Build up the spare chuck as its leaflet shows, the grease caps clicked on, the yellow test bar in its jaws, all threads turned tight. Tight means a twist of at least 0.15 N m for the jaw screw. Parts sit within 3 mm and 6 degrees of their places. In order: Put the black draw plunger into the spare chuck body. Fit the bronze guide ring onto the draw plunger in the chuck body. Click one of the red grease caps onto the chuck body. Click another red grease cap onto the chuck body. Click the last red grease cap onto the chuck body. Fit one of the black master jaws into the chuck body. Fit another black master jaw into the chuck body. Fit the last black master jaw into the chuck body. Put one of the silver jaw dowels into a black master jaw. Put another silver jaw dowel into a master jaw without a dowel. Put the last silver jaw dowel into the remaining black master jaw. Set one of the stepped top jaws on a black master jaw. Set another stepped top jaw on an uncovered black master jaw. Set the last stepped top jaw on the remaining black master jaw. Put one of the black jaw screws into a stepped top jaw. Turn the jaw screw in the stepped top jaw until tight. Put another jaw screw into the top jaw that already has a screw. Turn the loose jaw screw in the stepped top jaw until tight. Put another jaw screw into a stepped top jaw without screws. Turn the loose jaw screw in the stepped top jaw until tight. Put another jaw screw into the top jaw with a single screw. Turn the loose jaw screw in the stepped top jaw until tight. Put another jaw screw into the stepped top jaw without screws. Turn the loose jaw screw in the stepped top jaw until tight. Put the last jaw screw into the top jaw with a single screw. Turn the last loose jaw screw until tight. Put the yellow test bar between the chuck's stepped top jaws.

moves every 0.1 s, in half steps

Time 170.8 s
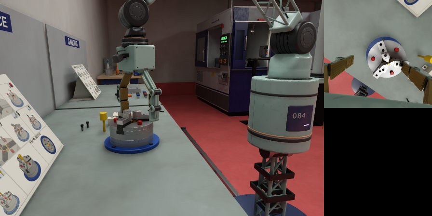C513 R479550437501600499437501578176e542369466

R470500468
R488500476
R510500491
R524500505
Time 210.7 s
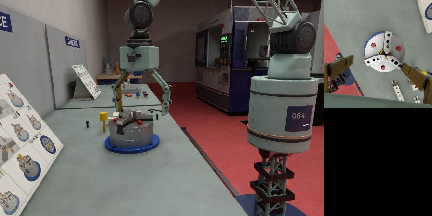C513 R481550448500600499409500542176e543366472

R509502454503572497500
R502502451500574500500
R497502454499574504500
R491502453497574503500
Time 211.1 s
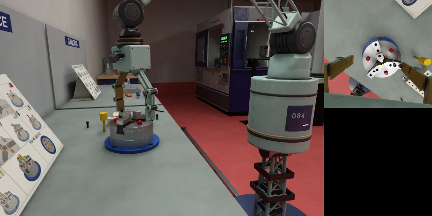C513 R475550440501600502438499579176e541371467

R485502457497574503500
R478504459497576503500
R474504462498576506500
R473504466498572506500
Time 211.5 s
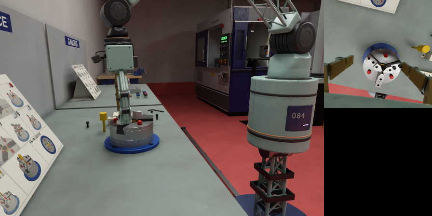C513 R466550436502600502480499598176e537376465

R480502479498550506500
R490502492
R497502501
R498500506
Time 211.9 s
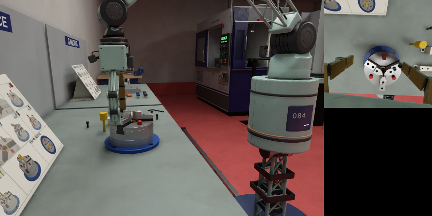C513 R463550436501600501493499600176e535377465

R500488504
R502472501
R500452500
R499446502500504500460
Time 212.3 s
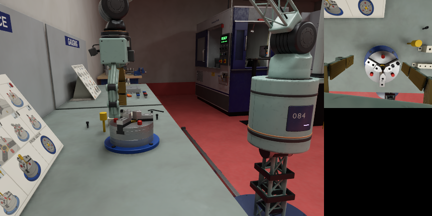C513 R463543437500600500496500600176e538373467

R495452517500504500460
R493466538500506500460
R486486568499510497460
R485498587499512497460
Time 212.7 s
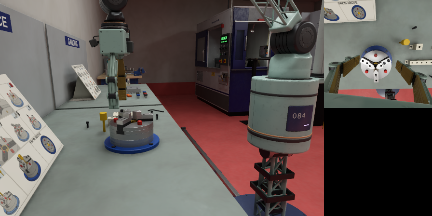C513 R461537447500600500501500600134e540369473

R486512578501510498460
R489522554502506501460
R495530524502502501460
R498532510502500501460
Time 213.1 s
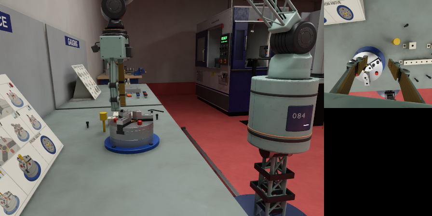C513 R460542457500600499505501600077e537370480

R499522504502500501460
R497510503502500501460
R497500503502500501460
R500500500502500501460
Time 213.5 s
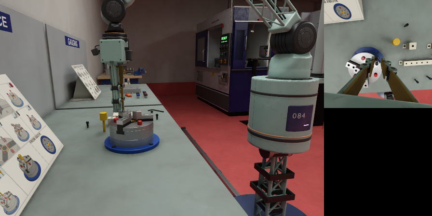C513 R459544458500600500505500600019e535372480

R501500498
R500500500500500500500
hold
hold
hold
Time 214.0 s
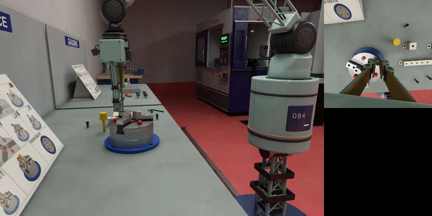C513 R459544457500600500505500600011e535372479

R500500504500536500500
R502500507500566500500
R502500505500554500500
R501500503
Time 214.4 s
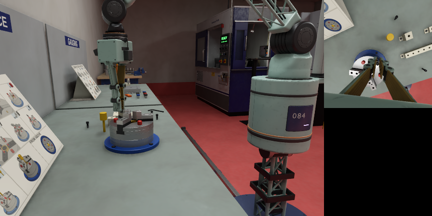C513 R459544458500600499536501593010e535371480

hold
hold
R503500503500536500500
R504500506500566500500
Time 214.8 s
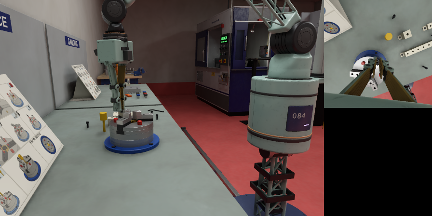C513 R459544458500600500545500589010e535371480

R503500503500556500500
R501500503
hold
R500500500
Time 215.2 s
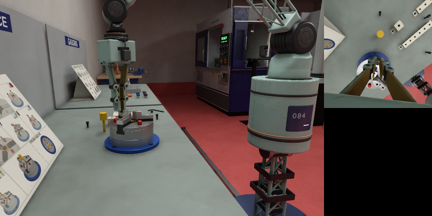C513 R460544459500600500565500576011e536371480

R500500500500500500510
R500500500500500500508
hold
hold
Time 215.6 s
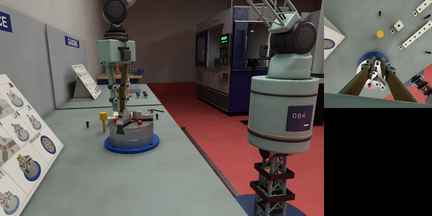C513 R460544459500600500565500576019e536371480

hold
hold
R500492500
R497482501500500500509
R488472508500494500500
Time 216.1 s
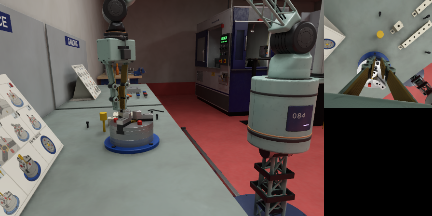C513 R460542459500600500565500576019e536370481

R472470517500486500500
R447480535501472498500
R424494550501460498500
R410512559500454500500
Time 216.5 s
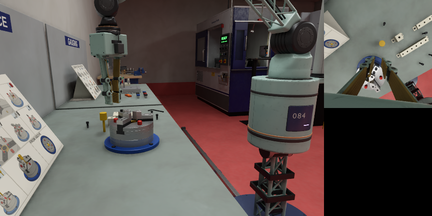C513 R450538465500600500550500586028e533372485

R407522562500452500500
R408528563499452502500
R407536562499452502500
R412544560500454504500
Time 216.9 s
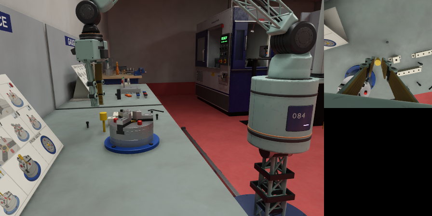C513 R431543478502600499517500598028e521386493

R413552556500456504500
R424562550500460504500
R438564542500468504500
R461556528502480507500
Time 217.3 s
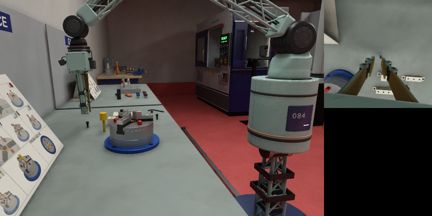C513 R415554488503600499489501599028e509403499

R481540514502490507500
R494520504
R498508499
hold
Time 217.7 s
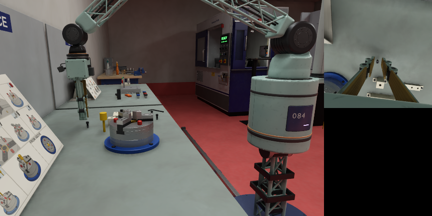C513 R412560490501600500484500599028e507406499

hold
hold
hold
hold
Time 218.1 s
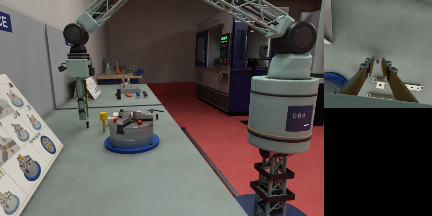C513 R412560490500600500484500599028e508406499

R500510500
R500518500
R500524500
R500522500
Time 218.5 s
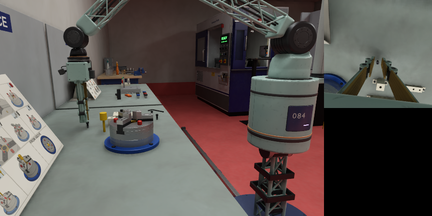C513 R413563490500600500484500599028e507408499

R500516500
R500510500
hold
R500500500500500500471
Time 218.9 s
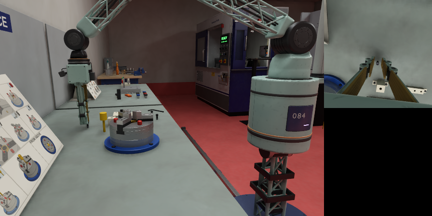C513 R413565490500600500484500599028e506409499

hold
hold
hold
hold
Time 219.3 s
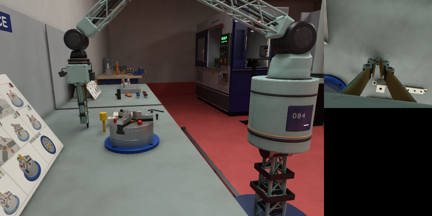C513 R412565490500600500484500599012e506409499

hold
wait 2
R500488500
R503472497
R511446487500494500500
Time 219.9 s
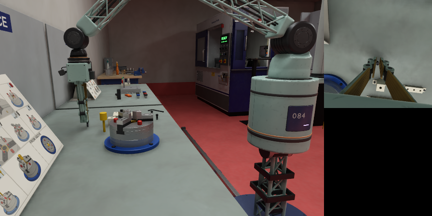C513 R413563490500600500484500599012e507407499

R523426475500488500500
R539418457501482498500
R552424445501476498500
R560436436501472496500
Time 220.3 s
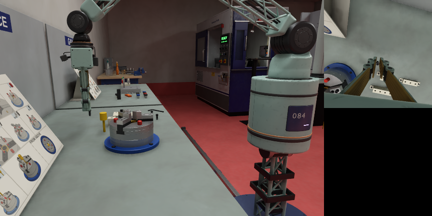C513 R420547482498600500472500596012e516393495

R565444429501470496500
R566452425500470496500
R569458424500468496500
R571460423500466496500
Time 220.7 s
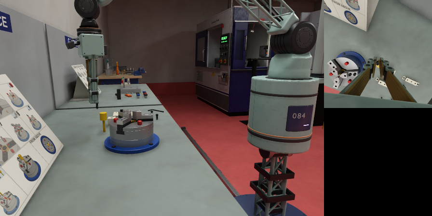C513 R433537467498600500452499588012e526380486

R571466423500466496500
R572472421500466496500
R573476419500466496500
R574482417500464496500
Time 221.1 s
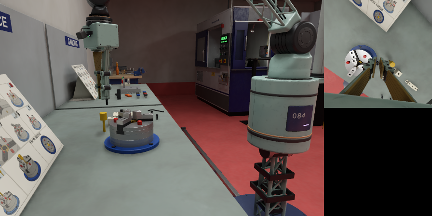C513 R448530451498600500432499573012e537371477

R573488419500464496500
R570500420500466496500
R567510428499470497500
R550526445497476497500
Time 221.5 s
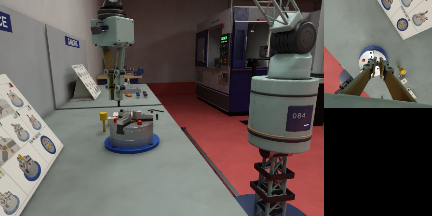C513 R463530435499600501416498555012e545366468

R533532466497484497500
R512530485
R503522497
R500510500
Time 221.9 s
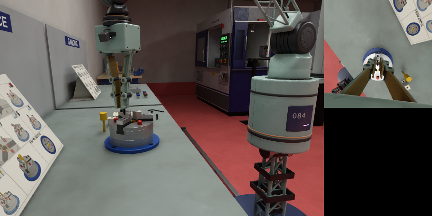C513 R467535430500600500413500549012e544368465

R500504500
hold
hold
hold
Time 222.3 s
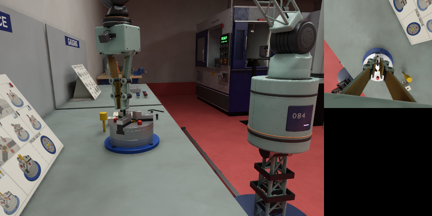C513 R467536430500600500413500549012e544368465

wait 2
R500506500
R500510500
R500512500
R502510501
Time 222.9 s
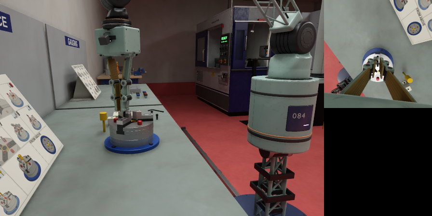C513 R467537430500600500413500549012e543369464

R500508500
R500506500
R500504500
hold
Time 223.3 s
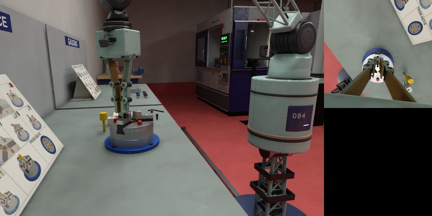C513 R467539430500600500413500549012e542370464

hold
hold
R500506500
R500514500
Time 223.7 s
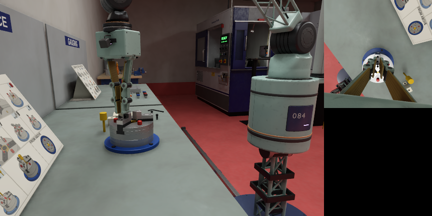C513 R467540430500600500413500549012e542370464

R500516500
R500512500
R500508500
R500508500
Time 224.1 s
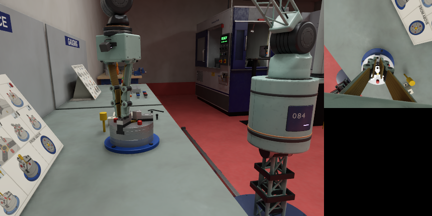C513 R467542430500600500413500549012e541371464

R501504503
hold
hold
R499502502500516500500
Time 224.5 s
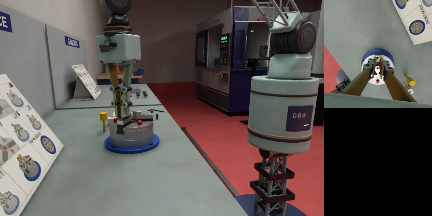C513 R467542430500600500413500549012e541372463

R497500501500532500510
R497500501500526500506
hold
hold
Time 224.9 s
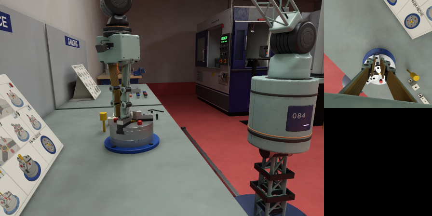C513 R467542430500600500421500562018e541372464

hold
R500492500
R501482503500504500540
R508474512500522500540
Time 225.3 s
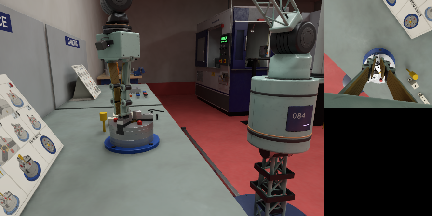C513 R467540431500600500423500564018e542371464

R513476522500544500540
R517482533500562500540
R522490541501574498540
R525496545501580498540
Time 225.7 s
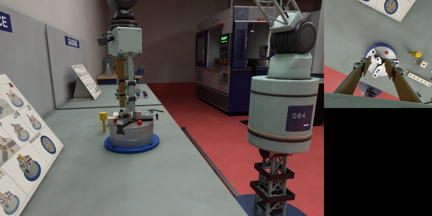C513 R471537438500600500460500592064e545366468

R524498544501580498540
R522502543501580498540
R524508542501578498540
R522514537503570499540
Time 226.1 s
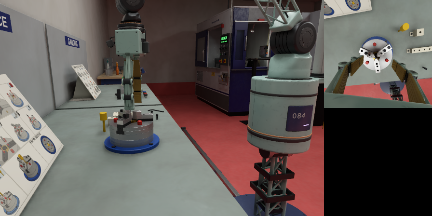C513 R476538447500600499517501599121e547362473

R516520530503556499540
R508538518503532499540
R502550505501510498533
R503548499
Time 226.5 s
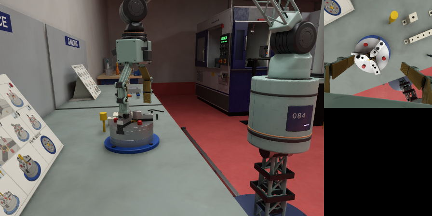C513 R478546450501600500537500593176e544365474

R501538503
R504518510
R505506519
R494500519
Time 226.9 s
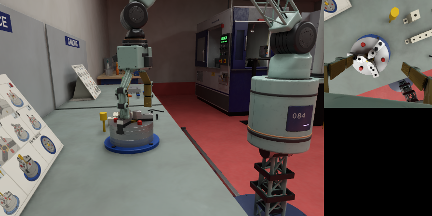C513 R478550451500600500536500593176e541368474

R484498519
R475500520
R475498518
R486498509499504502500
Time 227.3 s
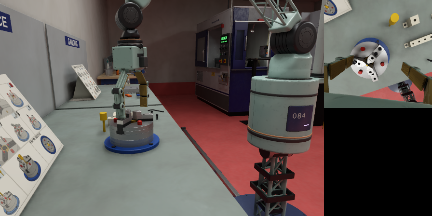C513 R473550453501600500534499594176e539369475

R499498497
R525498486
R543498483
R539498494
